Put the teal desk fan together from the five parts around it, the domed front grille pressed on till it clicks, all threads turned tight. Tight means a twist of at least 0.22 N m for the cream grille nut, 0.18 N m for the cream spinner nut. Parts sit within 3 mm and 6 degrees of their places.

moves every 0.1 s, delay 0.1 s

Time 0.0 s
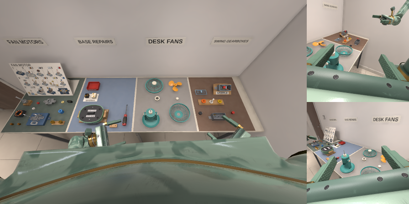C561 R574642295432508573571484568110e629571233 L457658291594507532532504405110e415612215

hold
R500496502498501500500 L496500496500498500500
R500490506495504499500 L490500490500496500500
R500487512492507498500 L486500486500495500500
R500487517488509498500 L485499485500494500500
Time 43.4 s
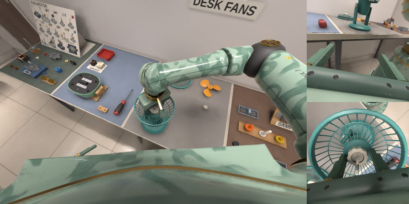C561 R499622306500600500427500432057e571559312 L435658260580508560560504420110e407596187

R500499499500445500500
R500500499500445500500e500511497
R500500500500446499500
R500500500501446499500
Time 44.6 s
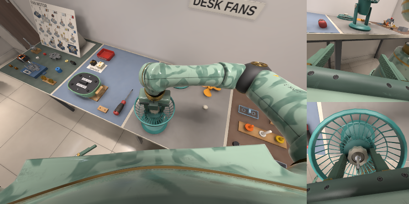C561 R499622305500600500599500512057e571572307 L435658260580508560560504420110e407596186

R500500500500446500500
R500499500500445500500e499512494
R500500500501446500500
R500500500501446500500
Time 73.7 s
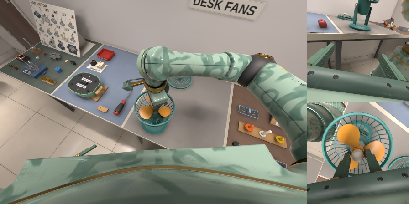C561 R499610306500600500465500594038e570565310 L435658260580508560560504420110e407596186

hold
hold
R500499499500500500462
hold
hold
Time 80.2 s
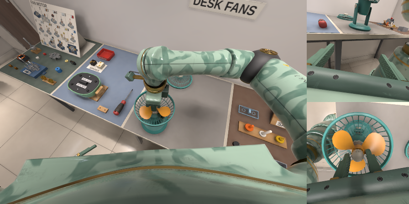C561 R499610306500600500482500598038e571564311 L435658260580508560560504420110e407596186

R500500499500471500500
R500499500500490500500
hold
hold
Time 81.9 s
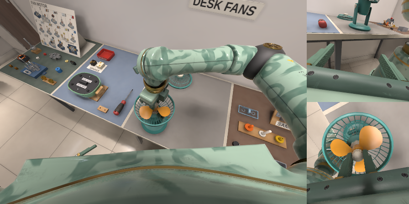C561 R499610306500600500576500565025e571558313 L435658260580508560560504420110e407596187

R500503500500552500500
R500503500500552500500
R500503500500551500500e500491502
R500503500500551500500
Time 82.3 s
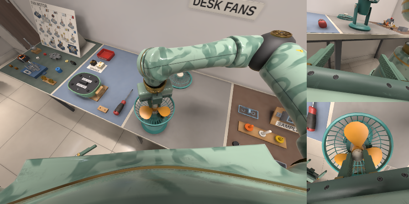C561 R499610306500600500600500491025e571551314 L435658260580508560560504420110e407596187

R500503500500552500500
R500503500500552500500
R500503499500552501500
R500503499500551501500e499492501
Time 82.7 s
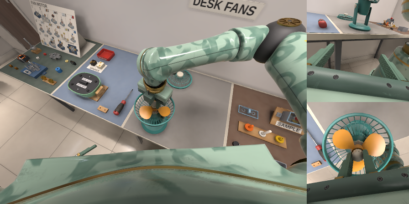C561 R499610306500600501571500429025e570545315 L435658260580508560560504420110e407596187

R500503499499552500500
R500503500499551500500
R500503500500552500500
R500503500500552500500
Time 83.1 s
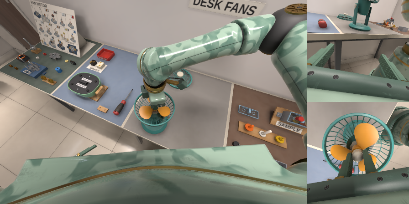C561 R499610306500600500500500400025e569538316 L435658260580508560560504420110e406596187

R500503500500552500500e496491500
R500503499500551500500
R500503499500551500500
R500503500500552500500
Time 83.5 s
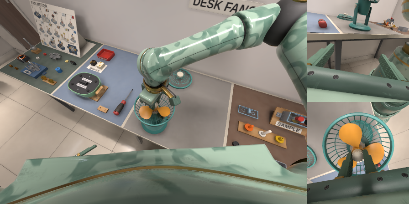C561 R499611306500600500429500430025e567533316 L435658260580508560560504420110e406596187

R500503500500552500500
R500503500500552500500
R500503500500548500500e495491499
R500502500500530500500
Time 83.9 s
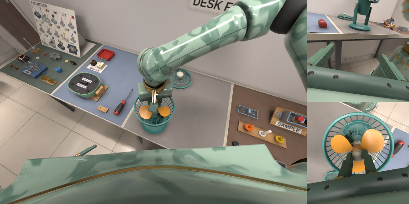C561 R499611306500600500400500500025e565527315 L435659260580508560560504420110e407596187

R500501500500510500513
R500500500
hold
R500500499
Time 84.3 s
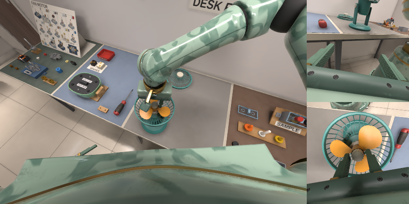C561 R499611306500600500400500509038e565527315 L435659260580508560560503420110e407596187

R500500499500496501500
R500500499500478500500
R500500500500458500500
R500499500500450500500
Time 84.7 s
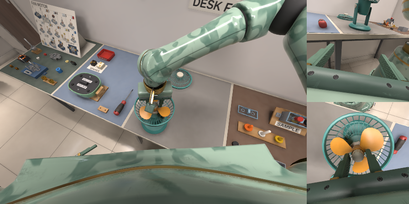C561 R499611306500600500406500466038e566530315 L435659260580508560560504420110e407596187

R500500500500449500500
R500500500500449500500e504517501
R500500500500449500500
R500500499500448500500
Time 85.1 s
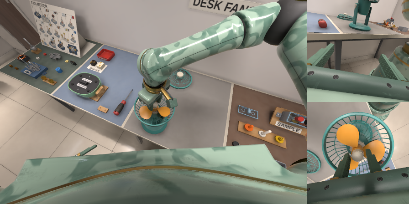C561 R499611306500600500449500414038e568536315 L435658260580508560560504420110e407596187

R500499500501449500500
R500500500500449500500
R500500500500449500500
R501500500500449500500e504516499
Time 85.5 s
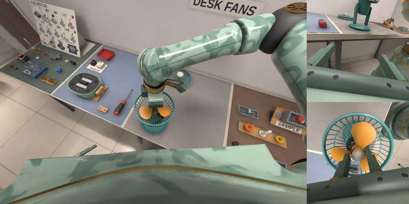C561 R499610306500600500526500403038e569541315 L435658260580508560560504420110e407596187

R501500500500449500500
R500500500500448500500
R500500500501448500500
R500500499501449500500
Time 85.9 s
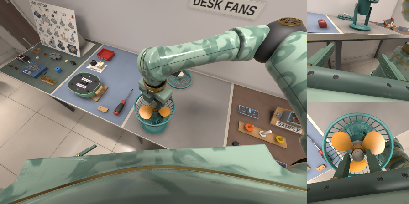C561 R499610306500600500587500451038e571547315 L435658260580508560560504420110e407596186

R500500499500449500500
R500500500500448500500e502517497
R500500500500449500500
R500500500500449500500
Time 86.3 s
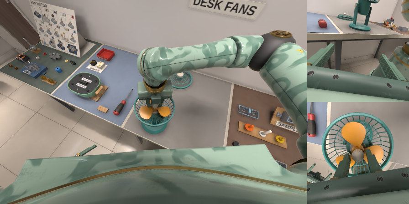C561 R499610306500600500596500527038e571554313 L435658260580508560560504420110e407596186

R500500500500448500500
R500500500500448500500
R500499500500449500500e500518495
R500500500500449500500
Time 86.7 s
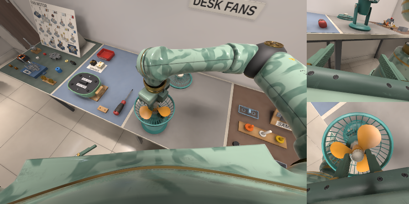C561 R499610306500600500548500588038e571560312 L435658260580508560560504420110e407596186

R500500499500449501500
R500500499500448501500
R501500500501452500500
R500500500501471500500
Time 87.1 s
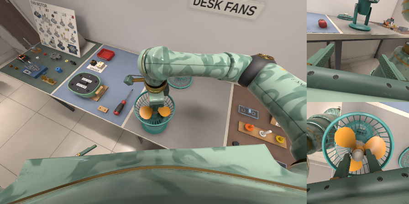C561 R499610306500600500473500596038e571567310 L435658260580508560560504420110e407596187

R500500500500491500500
R500500500500499500500
hold
hold
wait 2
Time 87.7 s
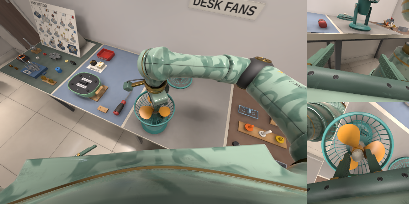C561 R499611306500600500465500594038e571567310 L435658260580508560560504420110e407596187

R500499499500500500462
hold
hold
hold
R500500500500504500500
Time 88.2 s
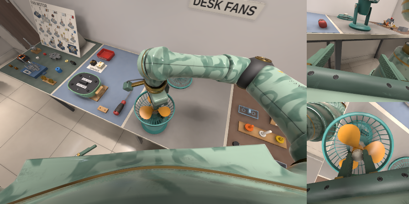C561 R499610306500600500465500594025e570567310 L435658260580508560560504420110e407596186

R500500500500522500500
R500501500500541500500
R500502499500550500500e501489504
R500502499500551500500
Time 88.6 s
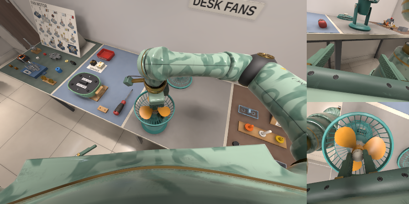C561 R499611306500600500507500600025e571563311 L435658260580508560560504420110e406596187

R500502499500551500500
R500502499500551500500e500489503
R500502499499552500500
R500502499499552500500
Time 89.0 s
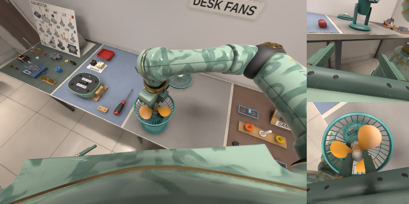C561 R499611306500600501582500557025e571557313 L435658260580508560560504420110e406596187

R500502499499552500500
R500502499499551500500e499490502
R500502499500551500500
R500502499500551500500
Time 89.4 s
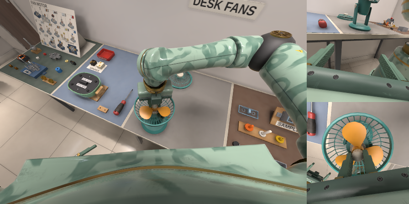C561 R499611306500600500600500492025e571550314 L435658260580508560560504420110e407596187

R499502499499552500500
R499502499500552501500e499492501
R499502499500552501500
R499502499500551500500
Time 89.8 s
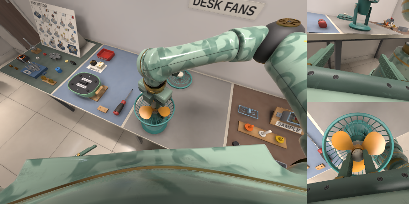C561 R499611306500600501556500417025e570545315 L435658260580508560560504420110e406596187

R499502499500551500500
R499502499500551501500
R499502499500552501500
R499502499500552501500
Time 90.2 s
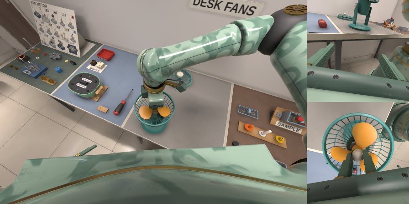C561 R499611306500600500490500400025e568538316 L435658260580508560560504420110e406596187

R499502499500552500500e498491501
R499502499500552500500
R499502499500551500500
R499502499500551501500
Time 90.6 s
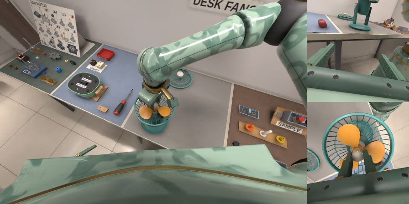C561 R499610306500600500422501437025e566532315 L435657260580508560560504420110e406595186

R499502499500551501500
R499502499500548500500
R499501499499530500500
R499500499499510501513
